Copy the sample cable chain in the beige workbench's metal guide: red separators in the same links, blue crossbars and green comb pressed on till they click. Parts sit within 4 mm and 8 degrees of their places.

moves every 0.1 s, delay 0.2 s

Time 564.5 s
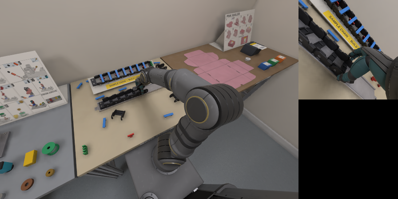C552 R487623370500600500454500589059t512503605i518575605m503575605e535546284 E473552

hold
R500495501
R500490501
R501487500
R502486500500501500500t501497500i500503500m500503500
R505485500500507500500
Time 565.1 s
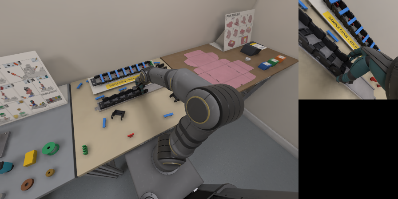C552 R487621370500600500454500589064t512501605i518578605m503577605e536546284 E473552

R509484499500514500500m500503500
R515487498500523500500t500499500
R521492497500531500500
R525496496500538500500
R528497495499542499500e493499490
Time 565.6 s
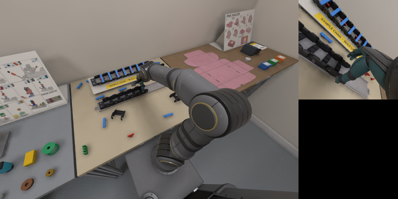C552 R490615369500600500467500594070t513498605i518580605m503580605e537546280 E473552

R529497495500544499500e493499495
R530497496500545500500
R530498496500545500500
R530498495500545500500
R530499495500545499500
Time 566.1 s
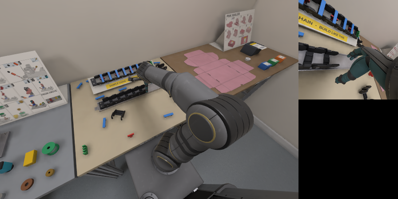C552 R502613367500600500527500596070t513498605i518581605m503581605e534545276 E473552

R530499495500545499500
R530500495499545499500
R530500495499545500500
R530500495500545500500
R530500495500545499500
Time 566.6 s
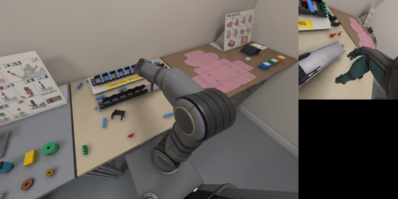C552 R515613365500600500581500558070t513498605i518581605m503581605e527544279 E473552

R530501495500545499500
R530502495500545499500
R530502495500544500500
R530502495500544500500
R531502495499544500500
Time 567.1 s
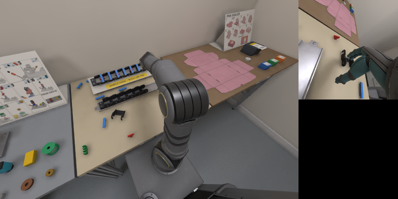C552 R528613363500600500600500494070t513498605i518581605m503581605e519545288 E473552

R530502495499544500500
R527502495500540500500
R524502496500535499500
R519502497500528499500
R514501498500521500500
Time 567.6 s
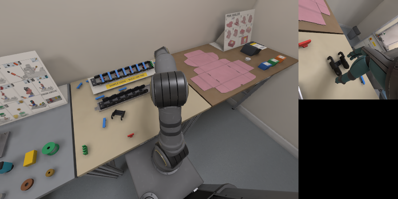C552 R538616360500600500575500434070t513498605i518581605m503581605e512551300 E473552

R508501499500512500500
hold
hold
hold
R500508499500500500500
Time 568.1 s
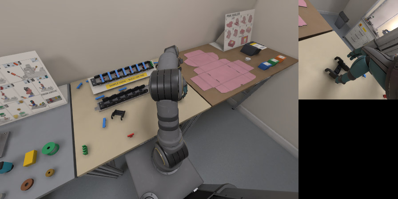C552 R544616359500600500553500415070t513498605i518581605m503581605e511553306 E473552

R500517499
R500521499
R500521500t500502500i500497500m500497500
R500516500t500505500i500495500m500495500
R500512500i500495500m500495500
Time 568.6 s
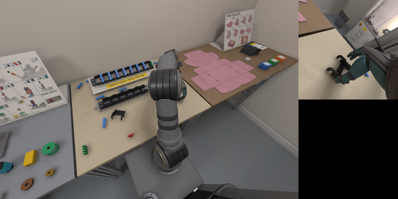C552 R544622359500600500553500415070t513498605i518580605m503581605e511554306 E473552

Rt500504500i500495500m500495500
Rt500504500i500495500m500495500
Rt500504500i500495500m500495500
R500500501t500504500i500495500m500495500
Rt500501500i500495500m500495500
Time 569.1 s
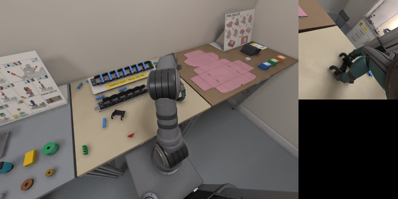C552 R544626359500600500552500415056t513504605i518573605m503573605e510554308 E473552

Rt500502500i500498500m500499500
Rt500509500i500496500m500499500
Rt500516499i500493499m500498499
Rt500517499i499491499m500496499
R500499500t501517499i499489499m500494499
R500495500m500493499
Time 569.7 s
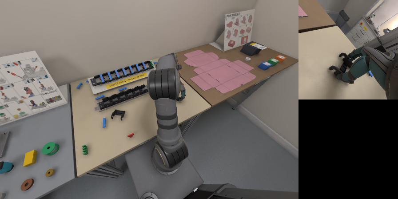C552 R544626359500600500553500415052t513506605i518570605m503571605e510554308 E473552

R500490500
R500487500
R499487500
R497486502499494500500
R493485503499487500500
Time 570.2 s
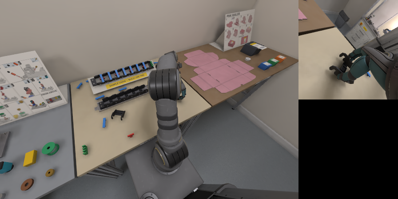C552 R544622359500600500553500415051t513506605i517570605m503570605e511554307 E473552

R487487505499477500500
R483490506499469499500
R479493508499462499500
R477493509499458499500
R475493509499456499500
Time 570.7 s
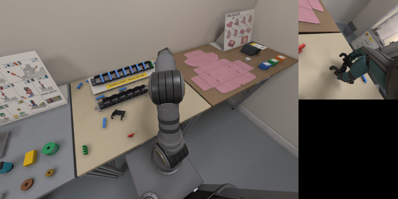C552 R539617361501600499575499434051t513506605i517570605m503570605e511552302 E473552

R475494509500455499500
R475494508500455499500
R475494508500455498500
R475495508500455498500
R475495509501456499500
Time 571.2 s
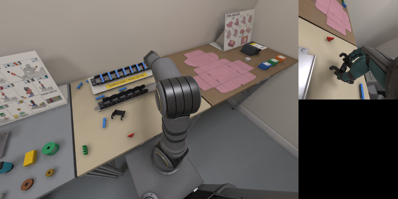C552 R529615364503600499600497494051t513506605i517570605m503570605e515548291 E473552

R476496509501456499500
R476496508501456499500
R476496508501455499500
R476496508501455499500e525502482
R476497509501455499500
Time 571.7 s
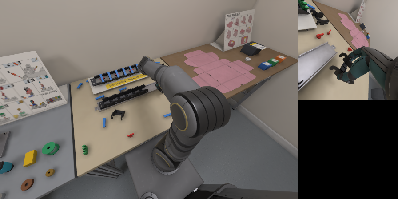C552 R521611368505600503582494557051t513506605i517570605m503570605e526544280 E473552

R476498509501456500500
R476499509501456500500
R477499508502456501500
R477500509502455501500e524505501
R478501509502456501500e527507509
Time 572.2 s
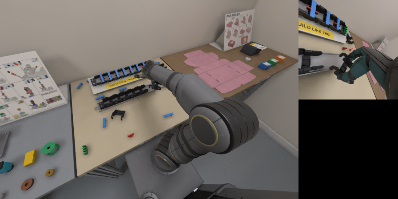C552 R510610371503600507528493596051t513506605i517570605m503570605e535545274 E473552

R479501509502460501500
R482502508501465501500
R486505506501472501500
R490507505500479501500
R494506503500487500500
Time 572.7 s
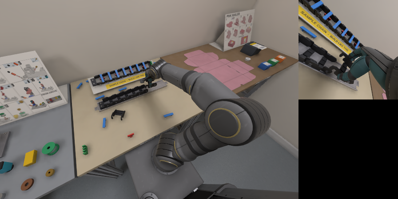C552 R500611375497600509468490594051t513506605i517570605m503570605e546548277 E473552

R497503502500494500500t500516498i500490499
hold
hold
hold
R500503500
